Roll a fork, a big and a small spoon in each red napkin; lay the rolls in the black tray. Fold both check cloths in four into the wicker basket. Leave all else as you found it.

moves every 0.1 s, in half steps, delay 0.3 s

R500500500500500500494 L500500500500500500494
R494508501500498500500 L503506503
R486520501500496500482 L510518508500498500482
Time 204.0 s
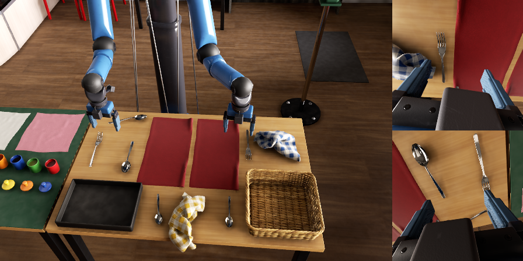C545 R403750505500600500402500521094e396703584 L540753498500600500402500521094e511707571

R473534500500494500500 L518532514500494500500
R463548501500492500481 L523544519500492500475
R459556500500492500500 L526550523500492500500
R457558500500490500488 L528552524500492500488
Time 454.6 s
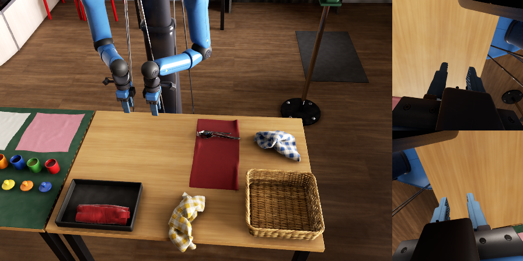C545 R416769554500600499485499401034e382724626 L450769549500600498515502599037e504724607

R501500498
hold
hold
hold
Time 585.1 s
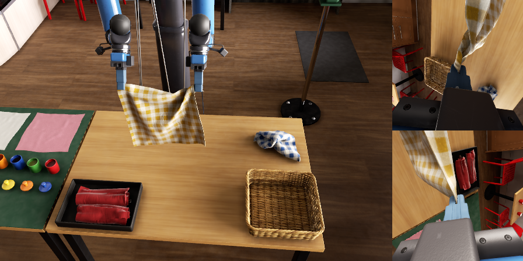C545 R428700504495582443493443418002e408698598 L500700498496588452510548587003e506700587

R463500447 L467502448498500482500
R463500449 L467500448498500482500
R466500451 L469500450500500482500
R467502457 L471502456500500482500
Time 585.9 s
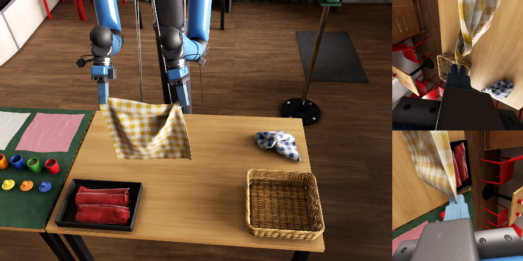C545 R414701486495582444493443418002e406695586 L488701480518585451521546586003e499697571

R498538552504500501500 L499540548500500500500
R502538551504500501500 L502538549502500500500
R502538549504500501500 L502538549
R502536549504500499500 L502538549504500499500
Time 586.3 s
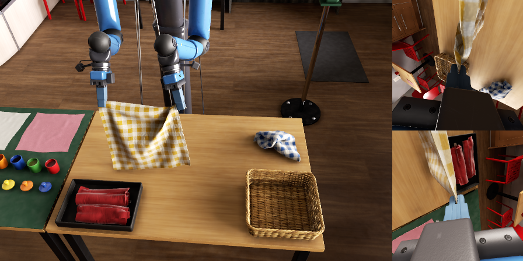C545 R411710493495584446493446416002e405697593 L485710486521584450523546586003e500699578

R503538549504500499500 L503536549
R504536550 L504536550504498499500
R502536553504498499500 L504536552
R502536553 L504536552502500501500
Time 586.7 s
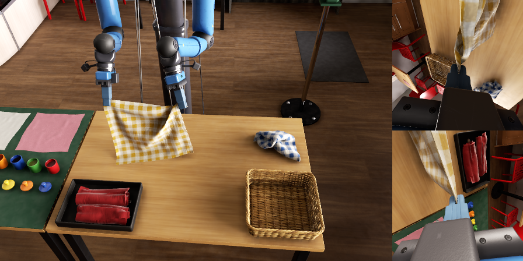C545 R412718504495586449492449414002e403700605 L486718497522585451523544587003e505700590

R504536550504500501500 L504536550504500501500
R504536550504500501500 L504536550
R502536551506500499500 L504536550504498501500
R502536551508500498500 L504536550507498502500
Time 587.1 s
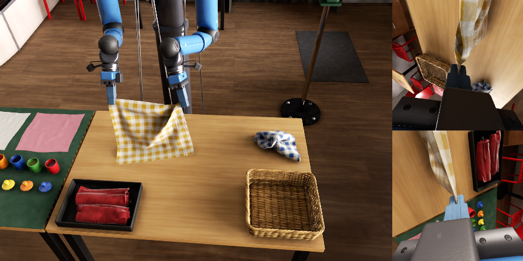C545 R413727515496587451493451413002e401700617 L487726509522585453522543588003e512700601

R504534552510500500500 L504534552507500502500
R505534554510500500500 L504534552507498502500
R503536555510500500500 L505534554507498502500
R502534553510500500500 L504534552507498502500
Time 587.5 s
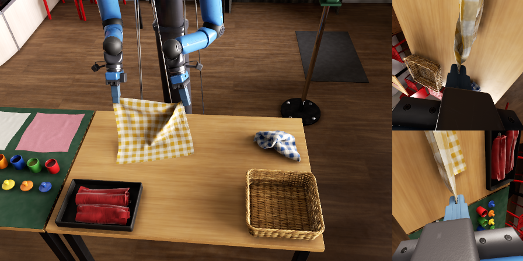C545 R414736528496590456492456411002e398699630 L488735522521588457521539590003e520697612

R503530547510500500500 L503530547507498502500
R501524539508500500500 L503526538507500502500
R501518529506500501500 L503518528505500503500
R502512518504500499500 L502512518
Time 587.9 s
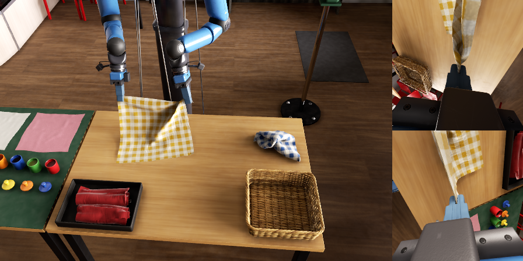C545 R415742539497592462492462408002e396698637 L489742532521590461519536592003e525695617

R500506510 L500506508502500500500
hold
hold
hold
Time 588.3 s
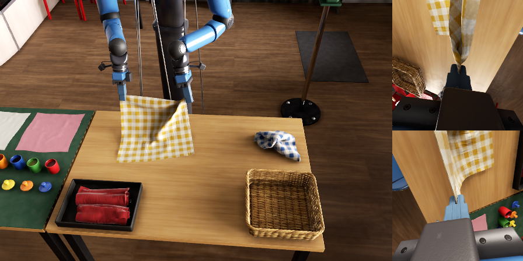C545 R415746544497594465492465407002e394697641 L490746537519591463518534592003e530693620

hold
hold
R498502492502498500500 L500502500502502493500
R498506482504498501500 L498506500505502488500
R496508474508496500500 L494512499508504482500
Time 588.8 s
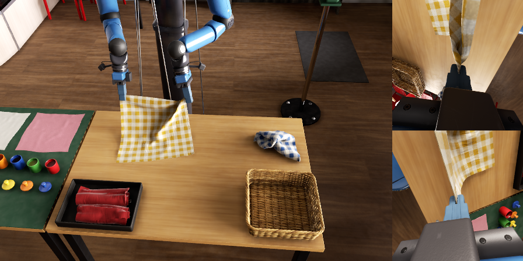C545 R415746544497594465492465407002e394697641 L490746537520591464518533593003e530693620

R494512468510494500500 L493514498509506477500
R494514466510494500500 L495516497510506475500
R494512466510496500500 L495516497512506474500
R494512466510496500500 L497516497513506476500
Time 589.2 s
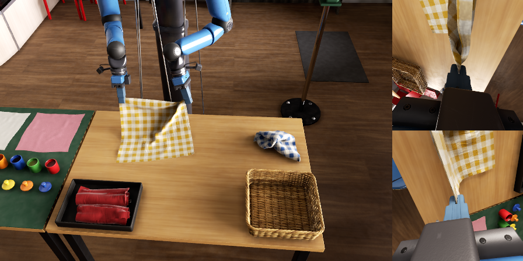C545 R414748539498595470495470405002e397699634 L489748537530589467525526593003e527696613

R494514468508496500500 L497516495513508478500
R494516468509496502500 L499518494516510480500
R494516466509496502500 L500518492520512481500
R496516466508496500500 L501518485523514484500
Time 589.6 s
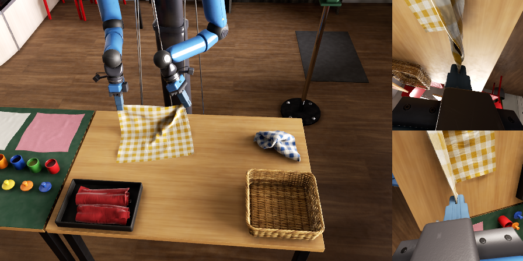C545 R413751532500597477498477403002e400700626 L488751536543586472532514594003e523698607

R498516466506496501500 L501518479526514488500
R498518466506498501500 L504520472528516489500
R498520466506498501500 L503520468529518491500
R497520464506498501500 L503522468529518493500
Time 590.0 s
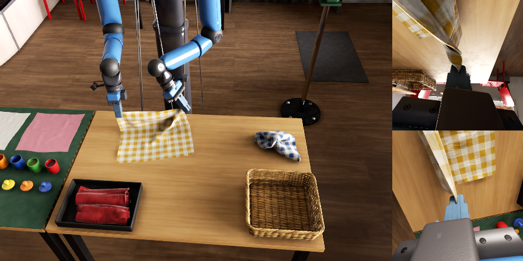C545 R412755525500599483501483401002e402700616 L487755534552583480542495591003e515700601

R499520463504498501500 L502524467529520493500
R500522465504498501500 L504524466526522496500
R498526466504498501500 L505526468524524496500
R500528465504498501500 L505530468520524497500
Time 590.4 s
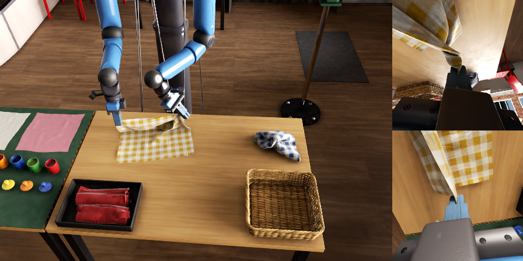C545 R412759517501599488503488401002e403700605 L487760527555583492552473581003e507700593

R500528465504500501500 L504532466518524498500
R500530465504500501500 L504532466516524498500
R500534465502498501500 L504534466514524499500
R500534467502498501500 L505536468512524499500
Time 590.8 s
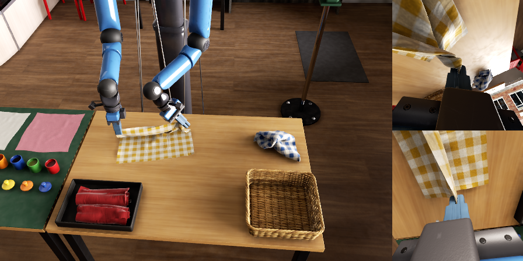C545 R412766509501600493504492400002e404697592 L487767518556582496565458563003e499700583

R501536469 L505536470510520500500
R499538471 L504538472510518500500
R498538474 L505538476510516500500
R498536476 L505534478508514500500
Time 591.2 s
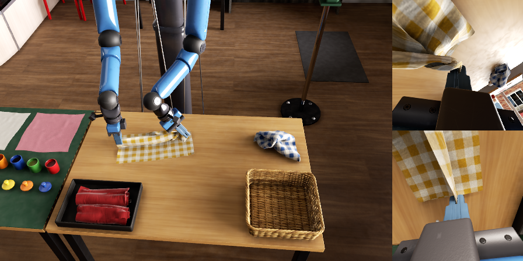C545 R413773502500600495506495400002e405694583 L487773511556582495573453549003e496699578

R499532480 L504530483506512499500
R499524486 L505524488504508499500
R498516490 L504516493504506499500
R497508497 L504510499
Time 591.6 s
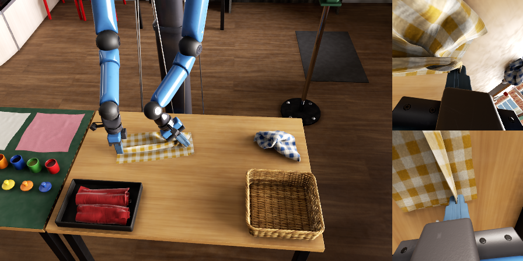C545 R413782497501600495506495400002e406689573 L487781506556583495578450537003e492696570

R498502499
hold
hold
R498490499498502500500 L507494502497496503500
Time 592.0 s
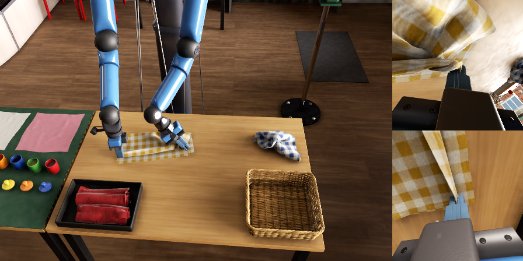C545 R413785495501600495506495400002e406686567 L486784504556583495579448533003e490695566

R500480498496502501500 L506484501492492508500
R500470500492502502500 L506474501486486512500
R502462500490502500500 L508466500482482512500
R502460501492502500500 L508462498481482515500
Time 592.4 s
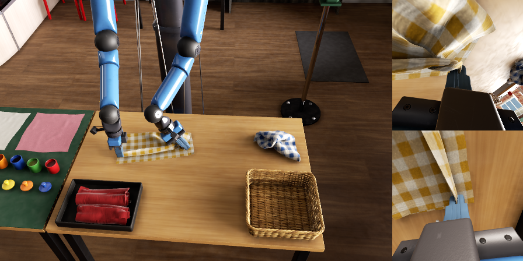C545 R413783495501600494505494400002e406686568 L486782504554584494579451536003e491695567

R502458500492502500500 L507460494481482515500
R503458497492502500500 L508460492481480515500
R505458497492502500500 L508460490481480515500
R505458495492502500500 L507458488483480514500
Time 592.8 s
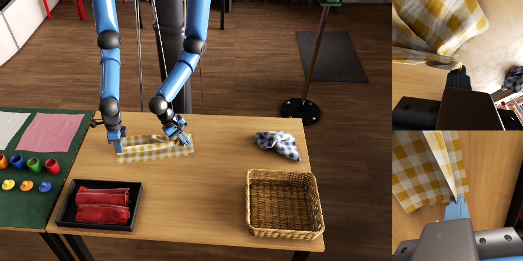C545 R414775495500599488504488401002e406691576 L487775503546588490578465552003e497698575

R505458495492500500500 L505458488483480516500
R505456497492500500500 L505456486481480517500
R505454497489502498500 L505456486482480519500
R507454494489502498500 L505456485484480518500
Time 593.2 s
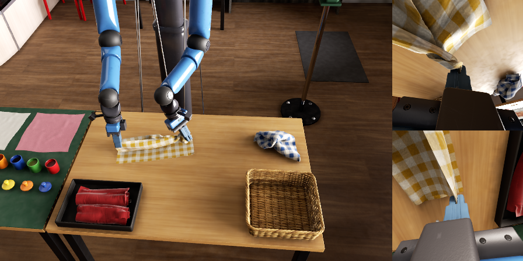C545 R415765493500598481503481402002e405694583 L489764500535592483571485568003e502700582

R508456492492502500500 L506454484484480520500
R508454490492502500500 L508452482484480520500
R507450486492502500500 L507452478485480522500
R508450484492502500500 L508452473487478522500
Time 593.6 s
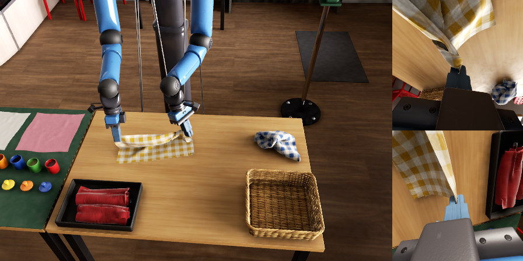C545 R416756492500597474501474403002e405695586 L490756498526594477562502578003e503700585

R508450482492502500500 L509450471487478522500
R507448480492502500500 L509448467487480524500
R508448475492502500500 L508448465487480524500
R510448475492502500500 L508448465487478522500
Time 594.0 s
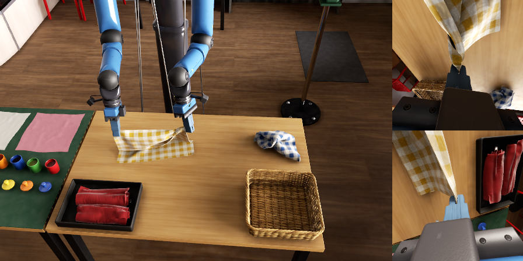C545 R418744489500595468500468405002e406695586 L492743491512594470544522587003e505700586

R510448475490502500500 L508448465489478521500
R509450477490502500500 L508450465490480519500
R507450478492502500500 L508450465490480519500
R507450478492502500500 L507450468490482517500
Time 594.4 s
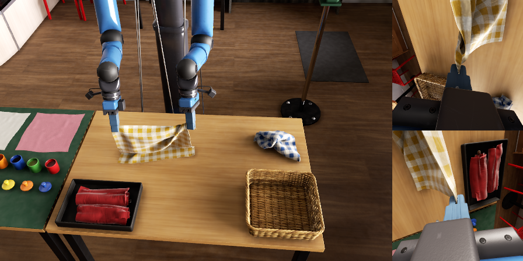C545 R420732483499592461498461408002e407694583 L493732484501593462524536590003e505700582

R507450478490504500500 L507450468491482514500
R507454478492504500500 L507452468493482514500
R507452478492502500500 L507452468495482512500
R507452478490502500500 L506454466496482509500
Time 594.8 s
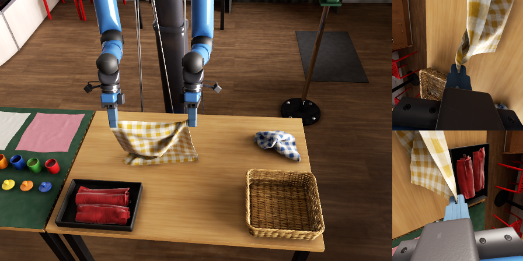C545 R421721478498589455497455411002e408692579 L495721476495589456506545589003e505699576

R507454478490502500500 L506454466496482509500
R505454476492502500500 L506454466496484509500
R505454478492504500500 L506454466496484507500
R506458480492504500500 L505460470496484507500
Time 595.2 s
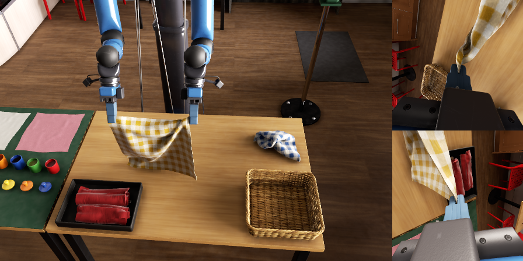C545 R422712474497586450495450414002e409691576 L496711469494588452492547588003e505697569

R504466483494502499500 L504466474496486507500
R503474487494500499500 L504474481497490505500
R502482491 L503480487499494502500
R503490495498502500500 L501490494
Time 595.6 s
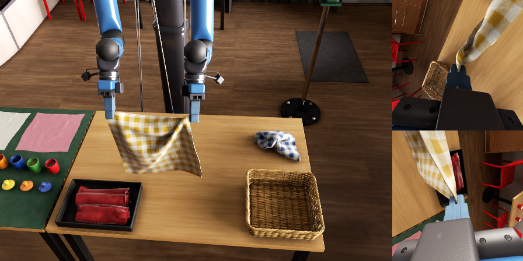C545 R423702469495583445493445417002e411688572 L497702462495586449478549585003e504694560

hold
hold
hold
R499500502
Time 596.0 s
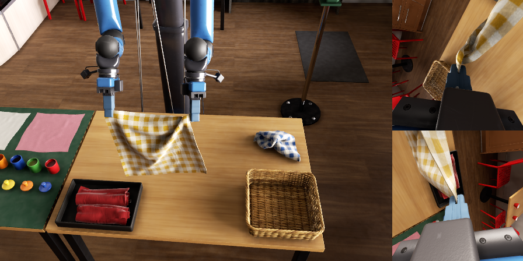C545 R424699467495582443493443418002e412687570 L497699459495585448474549583003e504693556

hold
hold
hold
hold
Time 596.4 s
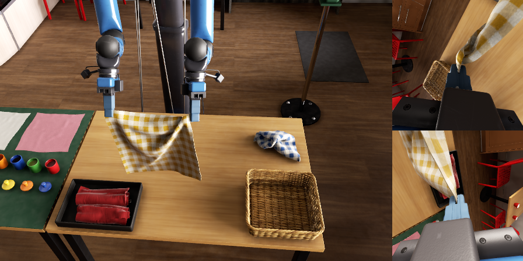C545 R424699467495582443493443418002e412687570 L497699459495585448474549583003e504693556

hold
hold
hold
hold
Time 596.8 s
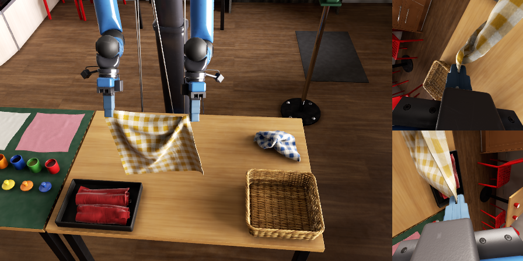C545 R424699467495582443493443418002e412687570 L497699459495585448474549583003e504693556

hold
hold
hold
hold
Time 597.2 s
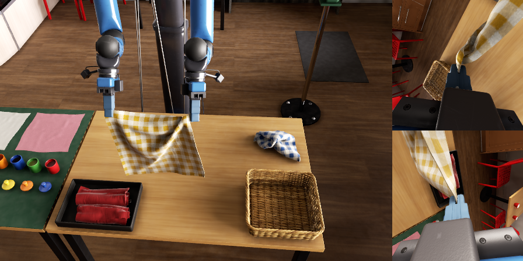C545 R424699467495582443493443418002e412687570 L497699459495585448474549583003e504693556

hold
hold
hold
hold
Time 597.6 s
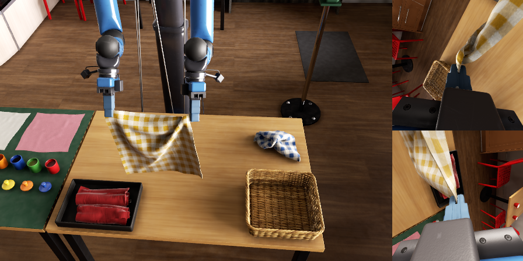C545 R424699467495582443493443418002e412687570 L497699459495585448474549583003e504693556

hold
hold
hold
hold
